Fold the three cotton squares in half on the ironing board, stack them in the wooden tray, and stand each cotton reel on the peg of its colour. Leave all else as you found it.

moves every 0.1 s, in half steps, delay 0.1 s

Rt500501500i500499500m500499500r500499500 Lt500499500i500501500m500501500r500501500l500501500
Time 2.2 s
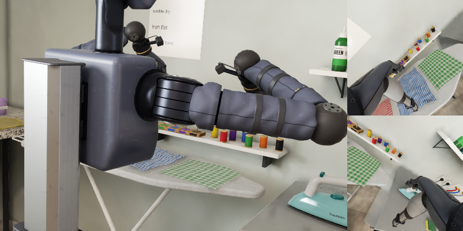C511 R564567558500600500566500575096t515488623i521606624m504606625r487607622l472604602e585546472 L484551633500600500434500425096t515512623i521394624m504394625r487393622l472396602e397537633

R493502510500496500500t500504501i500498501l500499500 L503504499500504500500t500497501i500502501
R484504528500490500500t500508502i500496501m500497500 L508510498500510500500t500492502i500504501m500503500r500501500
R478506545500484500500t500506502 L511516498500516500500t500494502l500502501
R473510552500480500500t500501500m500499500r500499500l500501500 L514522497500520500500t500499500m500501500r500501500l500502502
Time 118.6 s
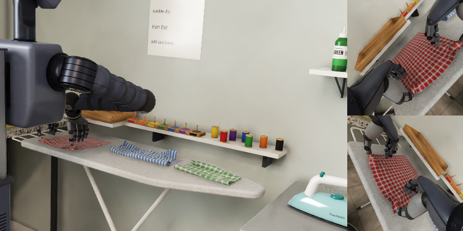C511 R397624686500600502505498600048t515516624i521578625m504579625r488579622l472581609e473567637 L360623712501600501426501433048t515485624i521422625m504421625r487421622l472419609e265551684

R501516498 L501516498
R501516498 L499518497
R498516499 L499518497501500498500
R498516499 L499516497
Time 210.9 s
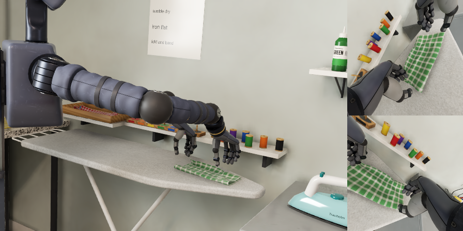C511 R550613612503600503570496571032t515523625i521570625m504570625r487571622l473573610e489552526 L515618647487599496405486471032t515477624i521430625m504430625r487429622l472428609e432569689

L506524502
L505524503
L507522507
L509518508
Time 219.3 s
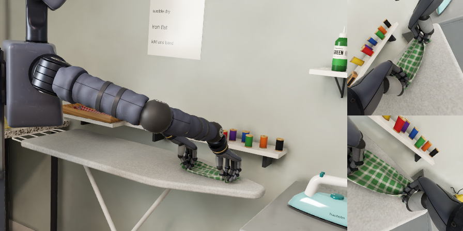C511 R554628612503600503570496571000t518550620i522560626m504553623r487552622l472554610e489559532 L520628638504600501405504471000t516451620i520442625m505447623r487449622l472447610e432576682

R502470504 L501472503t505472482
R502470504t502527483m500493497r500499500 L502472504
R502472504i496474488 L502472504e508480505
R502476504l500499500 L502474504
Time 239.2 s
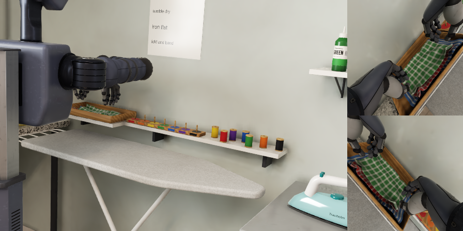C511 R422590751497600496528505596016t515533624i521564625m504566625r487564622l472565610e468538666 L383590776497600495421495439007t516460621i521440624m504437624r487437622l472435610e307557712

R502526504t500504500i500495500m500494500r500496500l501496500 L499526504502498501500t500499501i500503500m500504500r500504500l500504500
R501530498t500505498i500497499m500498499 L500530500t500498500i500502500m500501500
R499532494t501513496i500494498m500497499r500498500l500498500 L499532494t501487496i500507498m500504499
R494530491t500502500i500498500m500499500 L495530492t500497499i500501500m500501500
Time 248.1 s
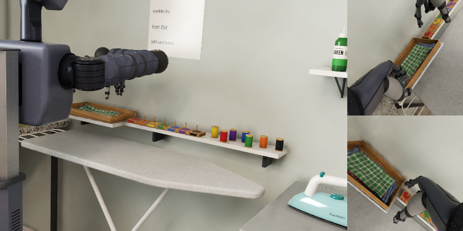C511 R435576731504600508544491589088t515496625i524599626m506600625r490540566l479539560e487530652 L372581752502600501416503446027t514474624i521432625m504432625r487431622l472429609e283557702

R567498477505514496500t501500500i500499500m500499500r500500501l501500500 L505518470501512498500i500498500e485502490
R569498475507516497500t500508501i500496501m500495500r500501499l500500499 L509520472501512498500t501503500i500498500m500498500r500498500l500498500e491506492
R568500473507516497500t500493498i500502499m500501500r500500502l500500501 L511522472501514498500
R568500473505516496500t500496498i500500499m500498500r500500501 L514522471501514498500t500502500i500498500m500498500r500498500l500498500
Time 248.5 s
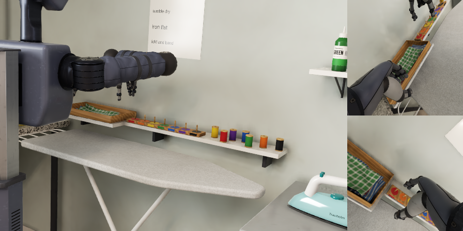C511 R450575726507599512554486583076t515504626i524596627m506594626r490540565l479539559e495530643 L374586745503600502411504454033t515477624i521429625m504429625r487429622l472427609e281558700

R568500473505516496500t500496498 L516526472501514498500m500498500
R568500473505516496500t500501499i500498499m500497500 L517528473501514498500t500502500i500498500m500498500r500498500l500498500
R565500473505516496500i500497500m500498500 L520532470499516497500i500498500m500498500
R562500474503516495500t500503500i500496500m500497500 L521532471499516497500t500502500i500498500m500498500r500498500l500498500
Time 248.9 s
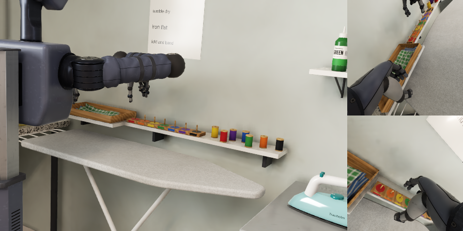C511 R464575720511598515562482577079t515500624i524595626m506593626r490540566l479539559e500531636 L377591740505600503407505463036t515479624i521428625m504427625r487427622l472425609e281560700

R561500473503514495500t500505500i500499500 L520534473501514498500t500502500
R560500474503514495500t500513500i500495500m500494499r500501498l500500498 L522534474501514498500t500502500i500498500m500498500r501498499l500498500
R555500474503514495500t500502500i501500500m500499500r500501500l501500500 L523534472499514497500
R551500476502514497500t500509500i500494500m500495499r500500498l500500499 L524532475499514497500t500502500i500498500r500498500l500498500
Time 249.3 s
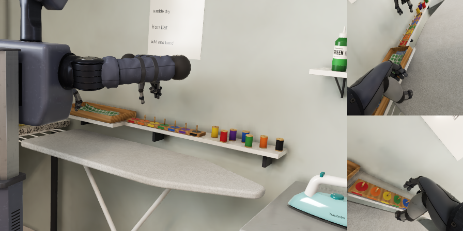C511 R479575714517597516570477567064t515510624i524590626m506588625r490541565l478539559e506532625 L382599733507600502403507475041t515481624i521425625m504425626r488425621l472422609e282565699

R546500480502512497500t500496500i500498500m500500501r500499501l500500501 L521532478501514498500i500499500m500499500
R541500481502510497500t500497500i500498500m500499500 L519530481501512498500i500499500
R535500482502508497500i500499500m500501500r500500501 L518526483500510500500t500501500r500499500
R530500484502508497500 L514522485500508500500
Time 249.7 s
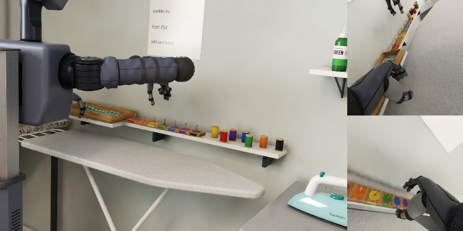C511 R488575710520597516575474561064t515508625i524588626m506587626r490540566l478539559e508532621 L387605729508600502402509484044t515482624i521424626m504424626r487423622l472421609e284568699

R517500489 L508512491
R504500498
hold
hold
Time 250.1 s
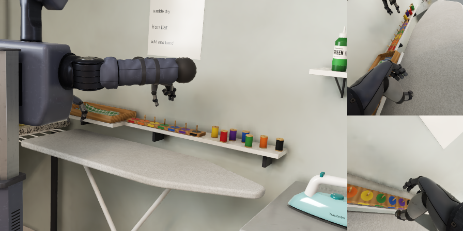C511 R492576707522596517576472558065t515507624i524587626m506587625r490540566l478539559e509533618 L389608727508600502401509488045t515483624i521423625m504424626r487422622l472421609e286569699

hold
hold
R516500494500504500500m500499500
R530500486500506500500i500501500m500499500
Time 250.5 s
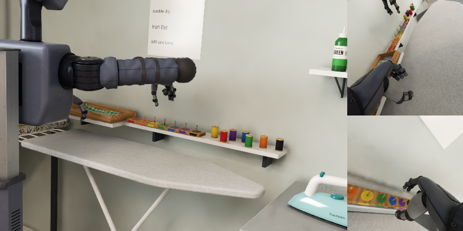C511 R493576707522596516577472558065t515507624i524587626m506587625r490540566l478539559e509533617 L389608727509600502401509488045t515483624i521423625m504424626r487422622l472421609e286569699

R541500481500508500500t500506500i500498500m500497500
R547500478500510500500t500502500m500498500
R556500477500512500500t500508500i500496500m500496500
R559502476500512500500t500501500i500498500m500499500
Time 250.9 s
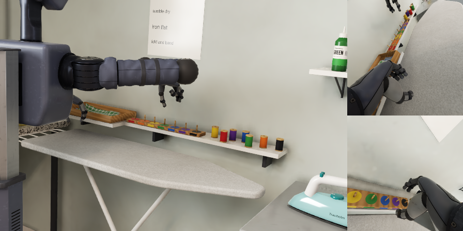C511 R504576702523596515581473552058t515511625i524584626m506584625r490540566l478539559e511534611 L389608727509600502401509487045t515483624i521423626m504424626r487422622l472421609e286569699

R560502474500514500500t500504500i500498500m500498500
R563502472500516500500t500499500i500500499m500499500
R567502470500516500500i500499500
R570504469500516500500t500499500
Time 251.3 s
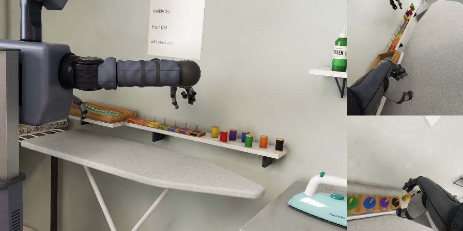C511 R516576697524596512586473543054t515513625i524583625m506582625r490540566l478539559e512534605 L389608727509600502401509487045t515483624i521423625m504424626r487422622l472421609e286569699

R568506468500518500500t500505500i500497500m500498500
R568506468500518500500t500502500i500497500m500497500
R567506470500518500500t500508499i500496499m500496499
R567506470500518500500t499500500i500498500m500498500
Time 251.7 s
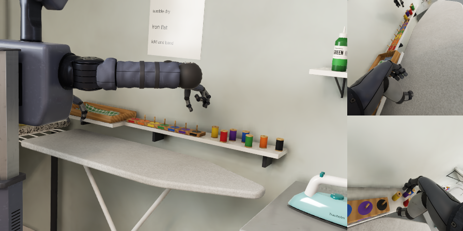C511 R531577690525596509591473532050t516515625i524580625m506580625r490540566l478539559e513536599 L389608727509600502401509487045t515483624i521423625m504424626r487422622l472421609e286569699

R565510470501518498500t500504500i500498500m500498500
R560514470501520498500t500499500i500500501m500501500
R556520472498518499500t500499500i500499500m500499500e500500493
R552524474498516499500t500499500m500500501e499498497
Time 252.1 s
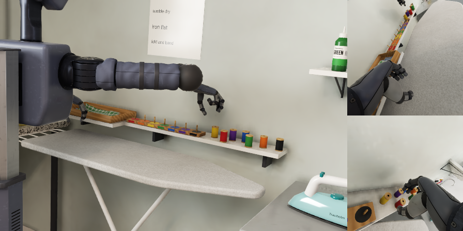C511 R545580683527596505594473518045t515518624i524578626m506579625r490540566l478539559e513537595 L389608727509600502401509487045t515483624i521423625m504424626r487422622l472421609e286569699

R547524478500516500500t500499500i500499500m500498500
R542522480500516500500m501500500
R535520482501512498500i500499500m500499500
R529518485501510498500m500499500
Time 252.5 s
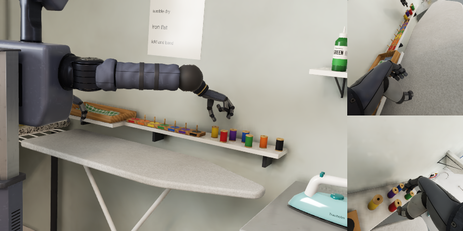C511 R556586678527596502596473507045t515517624i524577625m507577625r490540566l478539559e513538595 L389608727509600502401509487045t515483624i521423625m504424626r487422622l472421609e286570699

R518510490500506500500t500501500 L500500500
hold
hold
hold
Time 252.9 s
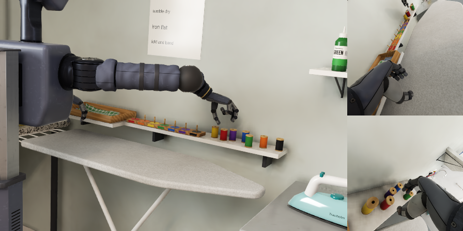C511 R559587677527596501596473504044t515517624i524577625m506577625r490540566l478539559e513538595 L389608727508600502401509487045t515483624i521423625m504424626r487422622l472421609e286570699

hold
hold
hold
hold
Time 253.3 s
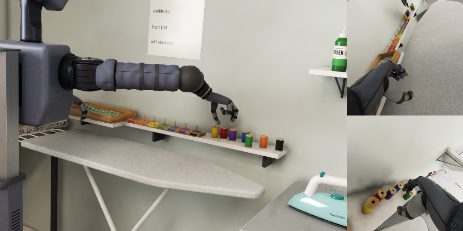C511 R559587677527596501596473504044t515517624i524577625m506577625r490540566l478539559e513538595 L389608727509600502401509488045t515483624i521423625m504424626r487422622l472421609e286570699

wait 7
R501502503500496500500
R500502507500490500500
R501502510500486500500
R501502510500484500500
R501504513500482500500
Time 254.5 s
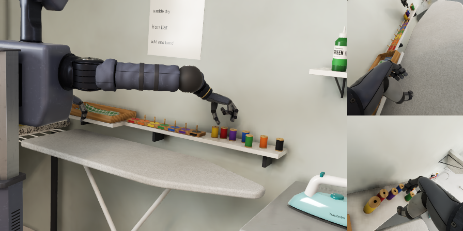C511 R559588678527596503596473510044t515517624i524577625m506577625r490540566l478539559e513538594 L389608727509600502401509487045t515483624i521423625m504424626r487422622l472421609e286570699

R501504513500480500500
R503504514500478500500
R502504516500478500500
R502504516502476501500
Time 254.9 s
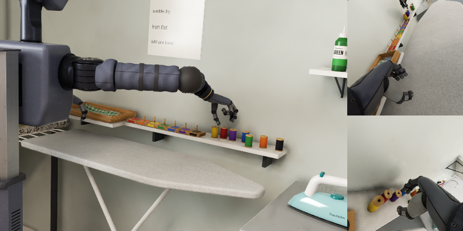C511 R559589681527596506593473525044t515517624i524577625m506577625r490540566l478539559e513539592 L389608727509600502401509487045t515483624i521423625m504424626r487422622l472421609e286570699

R502504516502476501500
R504504517501476498500
R504504517501476498500
R503504514500476500500
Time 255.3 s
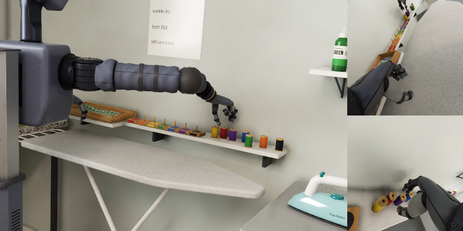C511 R560590685525596511587473541044t515517624i524577625m506576625r490540566l478539559e513539590 L389608727509600502401509487045t515483624i521423626m504424626r487422622l472421609e286570699

R502504516500478500500
R503504514500478500500
R502504516502480501500
R501504513500482500500
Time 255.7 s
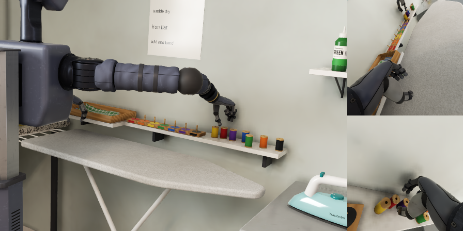C511 R560591689523596515579473556044t515517624i524577625m506576625r490540566l478539559e513539589 L389608727509600502401509487045t515483624i521423625m504424626r487422622l472421609e286570699

R502504511500482500500
R502502508500486500500
R502500508500490500500
R499500504502494501500
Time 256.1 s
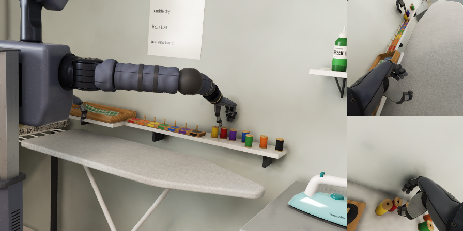C511 R561592691520596518571473565044t515517624i524577625m506576625r490540566l478539559e513540589 L389608727509600502401509487045t515483624i521423625m504424626r487422622l472421609e286570699

hold
R501500498500500500500
hold
hold
